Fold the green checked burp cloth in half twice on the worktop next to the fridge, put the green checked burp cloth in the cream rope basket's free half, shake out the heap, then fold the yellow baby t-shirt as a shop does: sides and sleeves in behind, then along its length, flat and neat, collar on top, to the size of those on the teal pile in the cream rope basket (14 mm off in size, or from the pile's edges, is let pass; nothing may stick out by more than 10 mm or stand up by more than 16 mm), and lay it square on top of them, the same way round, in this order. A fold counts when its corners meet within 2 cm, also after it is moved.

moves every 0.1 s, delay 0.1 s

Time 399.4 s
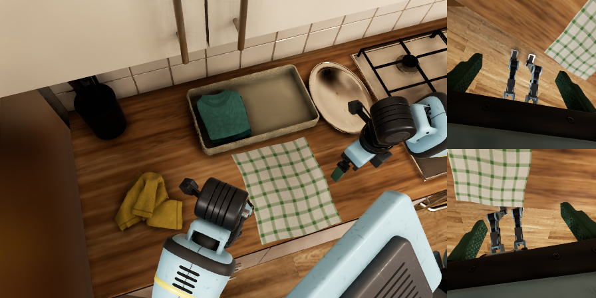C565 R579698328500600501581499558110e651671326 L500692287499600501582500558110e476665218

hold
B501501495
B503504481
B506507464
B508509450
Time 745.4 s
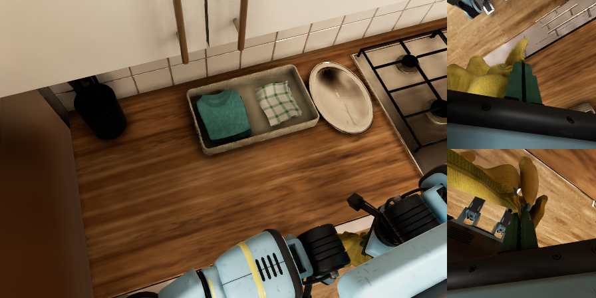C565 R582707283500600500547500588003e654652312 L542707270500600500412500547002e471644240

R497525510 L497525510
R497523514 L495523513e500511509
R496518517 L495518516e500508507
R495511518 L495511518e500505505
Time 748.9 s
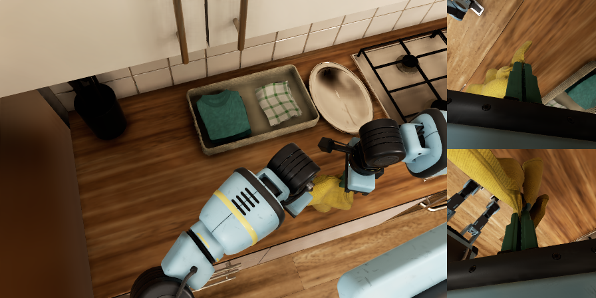C565 R572698316500600500517500599003e648656313 L531698304500600500431500572002e476649250

R500479497499489504500 L501479497500511500500
R499480497499490509500e513496498 L501480497500510500500e504491497
R500481498499491511500 L501480497500509500500
R501480497499492511500 L501480497500509500500
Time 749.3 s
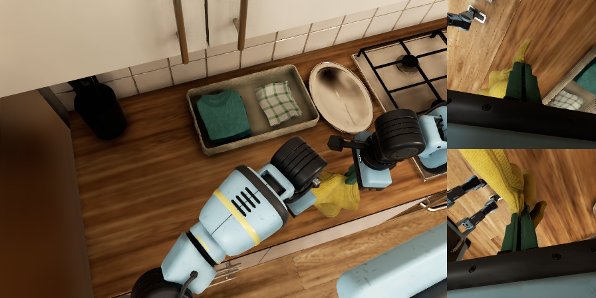C565 R572688315491600499498501600003e651653312 L532688303500600500446500584002e477646249

R501481498499492511500 L500481498500509500500
R501482498498491511500 L499482498500509500500
R501483498498491512500 L500483498500509500500
R502484499499491511500 L501484498500509501500
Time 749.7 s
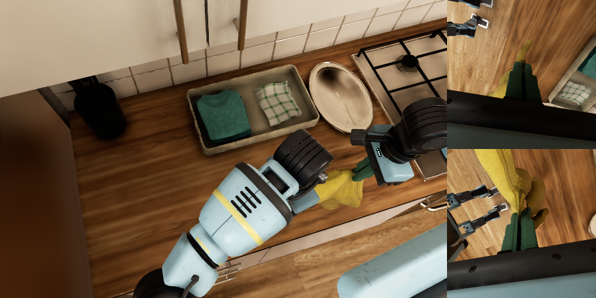C565 R572680314477597495487502599003e658654312 L532680302501600500456500590002e478643248

R502486499499492510500 L500486498500508501500
R502488499499493509500 L500488499500507500500
R501491500499495507500 L499491499500505499500
R500494500499497504500 L499494500500504500500
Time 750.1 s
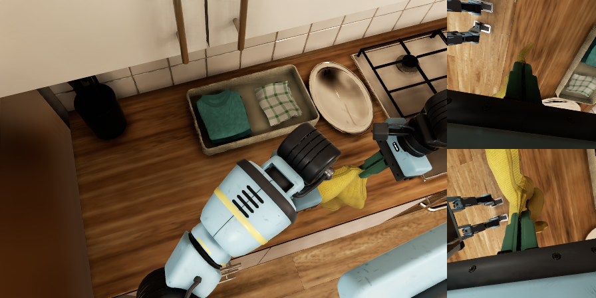C565 R573674313462592489473500596003e663657313 L532674301500600500469500595002e480641248

R500497500500498502500
hold
R501500500
hold
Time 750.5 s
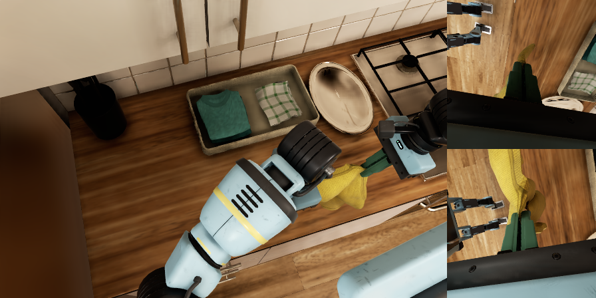C565 R573672313459591488471500596003e664658313 L532673301500600500471500596002e480641248

hold
hold
hold
hold
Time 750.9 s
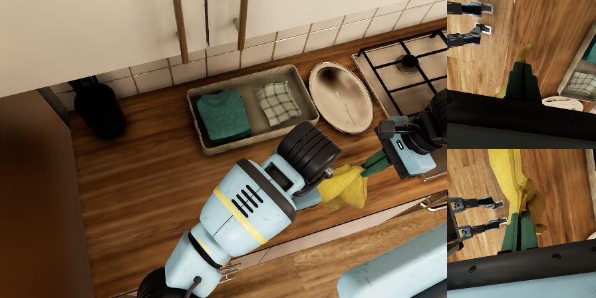C565 R573673313459591488471500596003e664658313 L532673301500600500471500596002e480641248

hold
hold
hold
hold
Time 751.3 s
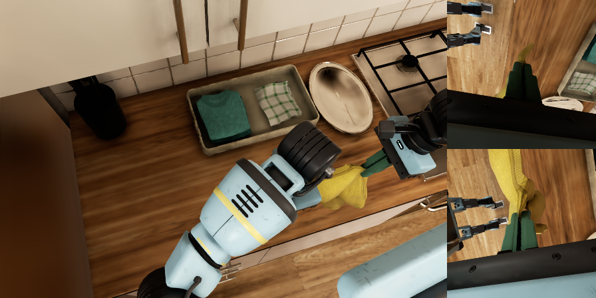C565 R573673313459591488471500596003e664658313 L532673301500600500471500596002e480641248

hold
hold
hold
hold
hold
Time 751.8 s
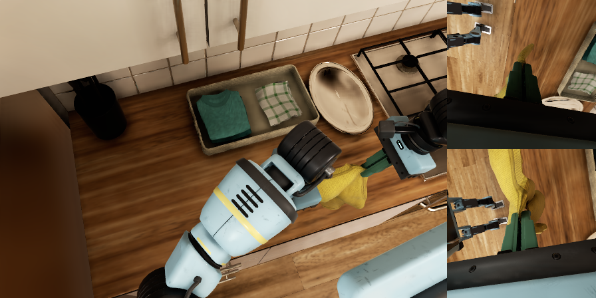C565 R573673313459591488471500596003e664658313 L532673301500600500471500596002e480641248

hold
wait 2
R500500500500500500509
hold
R501500500
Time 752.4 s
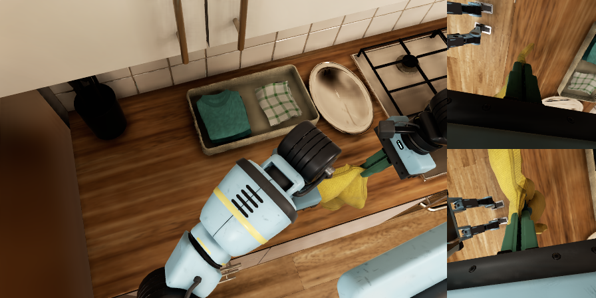C565 R573673313459591488471500596003e664658313 L532673301500600500471500596002e480641248

R502500500
R502500501
R503500501
R503500501
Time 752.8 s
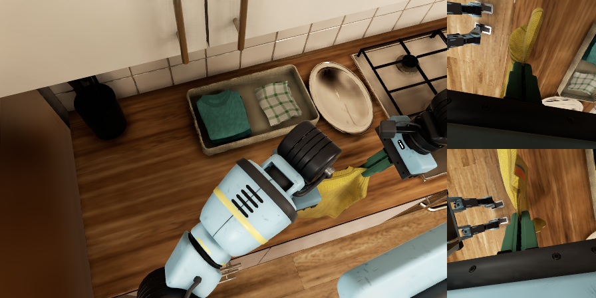C565 R574673314459591488471500596003e665659313 L532673301500600500471500596002e480641248

R503500501
R503500501
R503500500e505497498
R502500500
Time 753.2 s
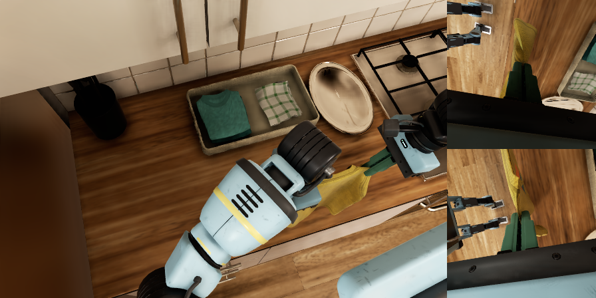C565 R576673314459591488471500596003e666659313 L532673301500600500471500596002e480641248

hold
hold
hold
hold
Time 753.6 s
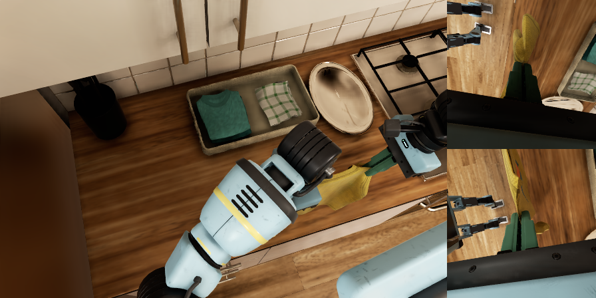C565 R576673314459591488471500596003e667658313 L532673301500600500471500596002e480641248

hold
hold
hold
hold
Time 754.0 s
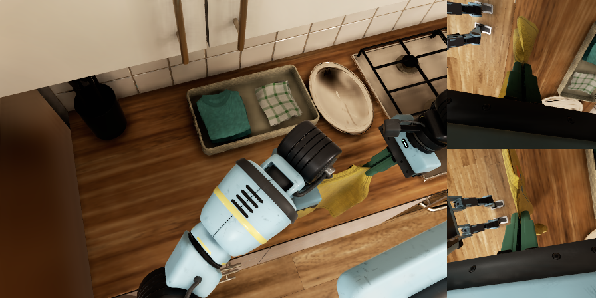C565 R576673314459591488471500596003e667658313 L532673301500600500471500596002e480641248

hold
hold
hold
hold
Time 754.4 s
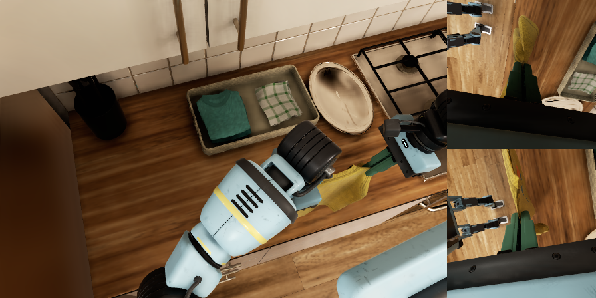C565 R576673314459591488471500596003e667658313 L532673301500600500471500596002e480641248

hold
hold
hold
hold
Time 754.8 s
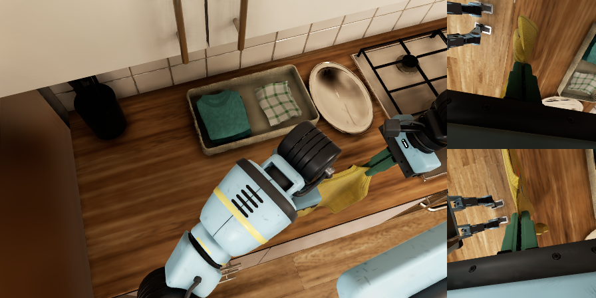C565 R576673314459591488471500596003e667658313 L532673301500600500471500596002e480641248

hold
hold
hold
hold
hold
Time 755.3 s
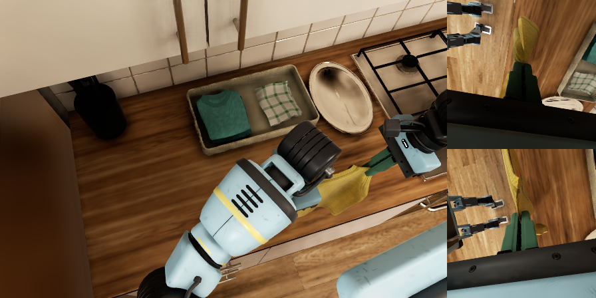C565 R576673314459591488471500596003e667658313 L532673301500600500471500596002e480641248

hold
hold
hold
hold
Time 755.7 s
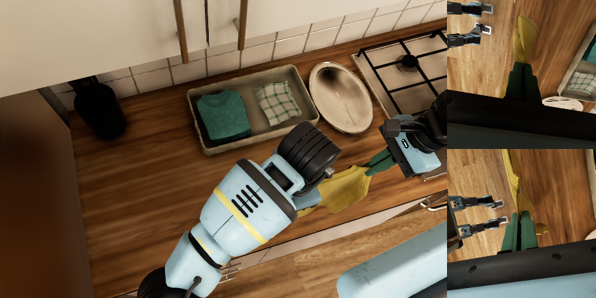C565 R576673314459591488471500596003e667658313 L532673301500600500471500596002e480641248

hold
hold
R501500500500500500492
hold
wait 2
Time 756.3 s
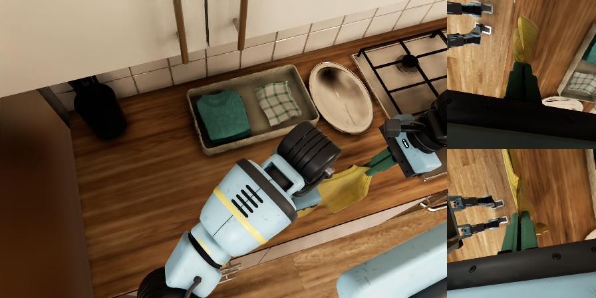C565 R576673314459591488471500596002e667658313 L532673301500600500471500596002e480641248

hold
hold
hold
R500500500500500497500
R499500500501500494500
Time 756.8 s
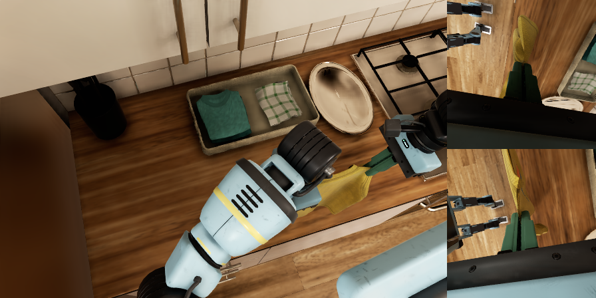C565 R576673314459591488471500596002e667658313 L532673301500600500471500596002e480641248

R499500500503500491500
R499500500504500489500
R499500500504500488500
R500500500503499488500
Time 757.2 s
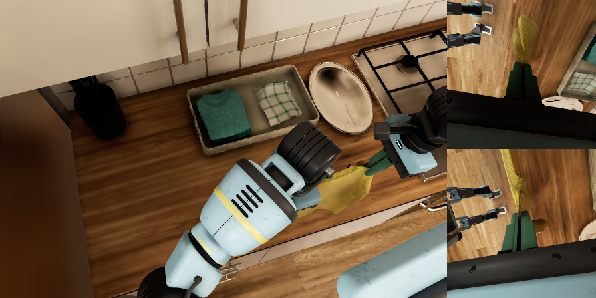C565 R576673314469595491471500596002e661654312 L532673301500600500471500596002e480641248

R500500500503499488500
R500500500504500489500e485482492
R499499499504500490500e487478489
R500498499503500491500e489480489
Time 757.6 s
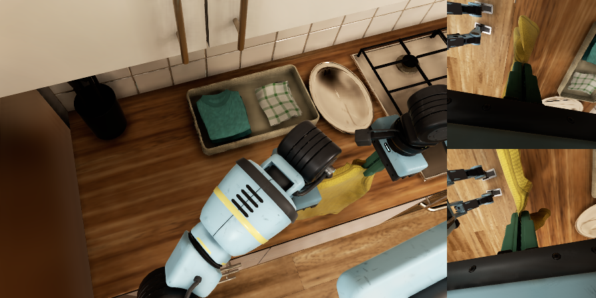C565 R576673314489599496471500596002e653648310 L532673301500600500471500596002e480641248

R500501500501500493500e491487492
R500499501501500496500
R500500501501500498500
R500499500e498496498
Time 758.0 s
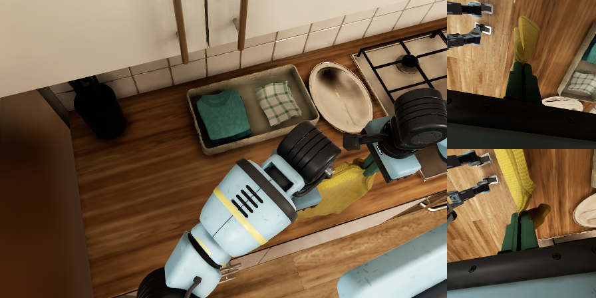C565 R576673314499600499471501596002e649642306 L532673301500600500471500596002e480641248

Re500498499
hold
hold
R497486512e491494496 L497485512
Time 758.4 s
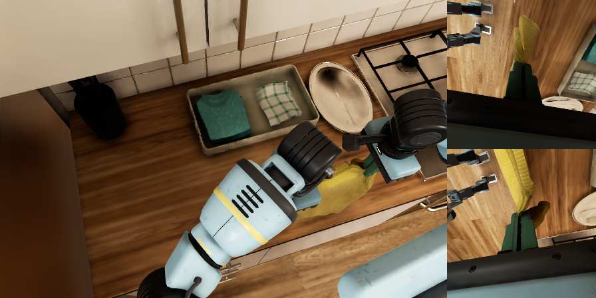C565 R576673314500600500471500596002e649641306 L532673301500600500471500596002e480641248

R495477519e487485489 L495476518
R500500499e501489493 L501500499
R507531474e520503503 L508532474
R510542465e524508506 L510542465
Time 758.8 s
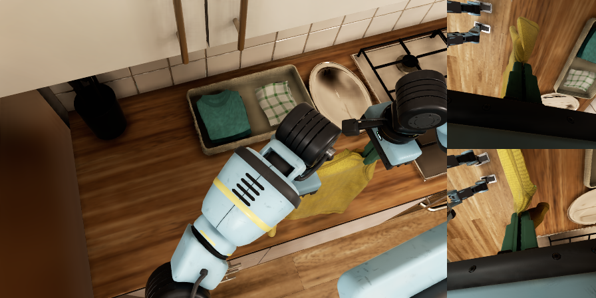C565 R575669317500600500471500596002e647637303 L531669304500600500471500596002e483640249

R503510489 L503510490
R494474521 L493474521
R489456539 L489456538e527485514
R494476523 L493476523e517490507
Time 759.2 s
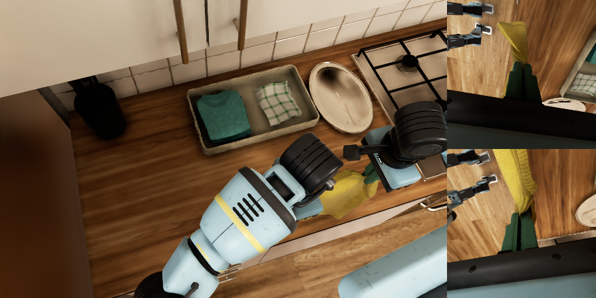C565 R576673313500600500471500596002e650638304 L532673300500600500471500596002e480641248

R503513489 L503514489e492502494
R510539466 L510539466e476512487
R508530472 L508530472e482509490
R500499500 L500499500
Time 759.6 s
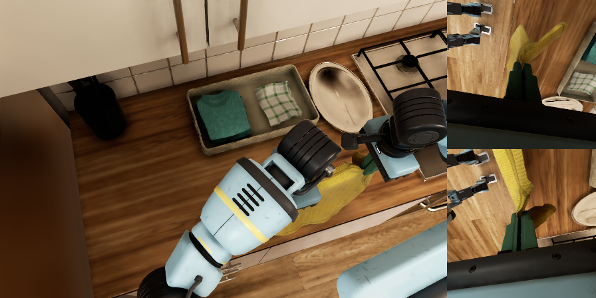C565 R576675312500600501471499596002e651639304 L533675299500600501471499596002e479641247

R495481517 L495481517
R497488513 L497488513
hold
L500498498
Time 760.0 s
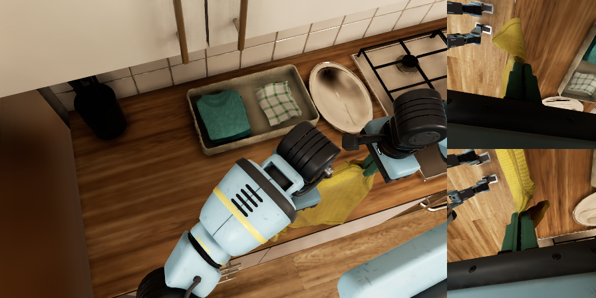C565 R575673314500600499471500596002e650639304 L532673301500600500471500596002e480641248

hold
hold
L500501501
hold
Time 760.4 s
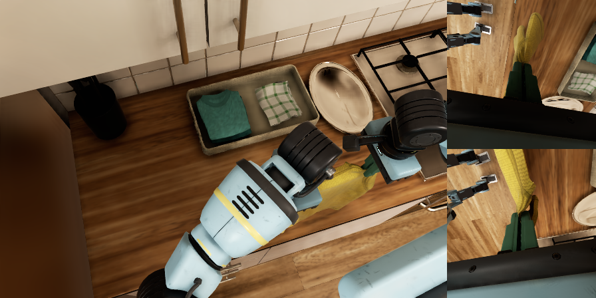C565 R576672314500600500471500596002e650638304 L532672301500600500471500596002e480641248

hold
hold
hold
hold
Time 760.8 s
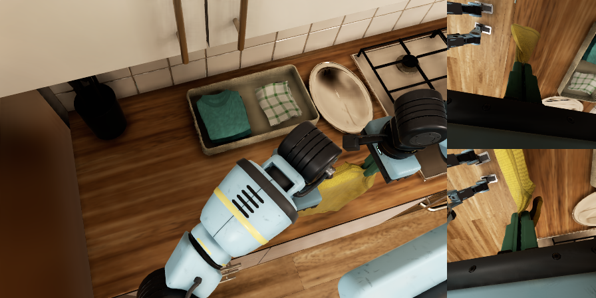C565 R576673314500600500471500596002e650638304 L532672301500600500471500596002e480641248

hold
hold
hold
hold
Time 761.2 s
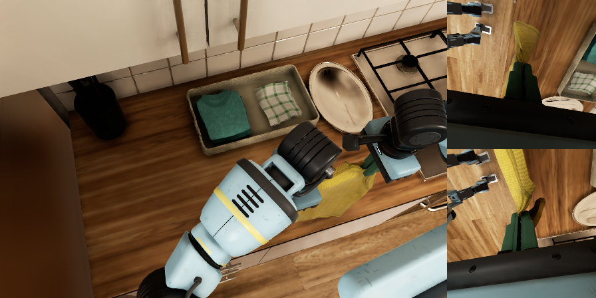C565 R576673314500600500471500596002e650638304 L532673301500600500471500596002e480641248

hold
hold
hold
hold
